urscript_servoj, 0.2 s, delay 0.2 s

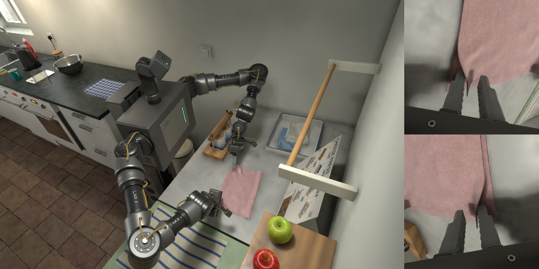R joints 81 52 -101 129 -45 -4 -21, 386 -158 28, -1 57 -82, 1 -82 -57, 19. L joints 92 34 -118 130 -31 -14 -7, 382 69 28, 1 -57 -82, 1 -82 57, 19. Torso joints 671. Base. Camera 710 -715 1026, -40 64 -66, 90 41 -14
servoj([1.4185, 0.9110, -1.7666, 2.2559, -0.7914, -0.0783, -0.3654]) # right
rq_move(212) # right
servoj([1.6050, 0.5918, -2.0597, 2.2617, -0.5478, -0.2527, -0.1135]) # left
rq_move(211) # left
set_torso([0.671])
set_base([0.000, 0.000, 0.0000])

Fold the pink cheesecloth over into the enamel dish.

servoj([1.4310, 0.9629, -1.7617, 2.2605, -0.8031, -0.0396, -0.3951]) # right
rq_move(200) # right
servoj([1.6198, 0.6464, -2.0627, 2.2818, -0.5557, -0.2282, -0.1390]) # left
rq_move(195) # left
set_base([0.000, 0.000, -0.0001])
